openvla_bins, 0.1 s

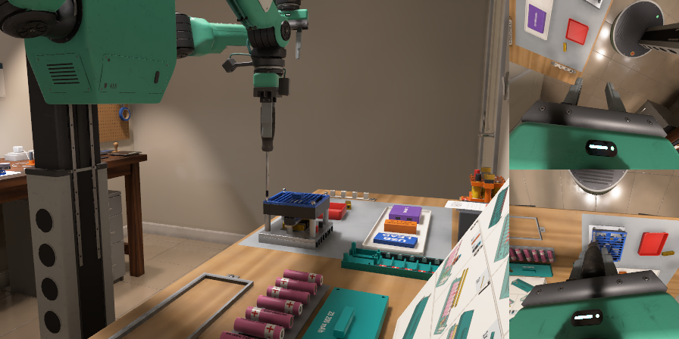R 30 -83 948, 0 99 15, 18 -15 97, 29. L 95 -325 1241, 0 99 14, -98 -2 17, 45. Base. Camera 309, -1 -99 -15

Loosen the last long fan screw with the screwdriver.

129 129 128 128 173 136 0 128 128 128 128 128 128 105 128 128 128
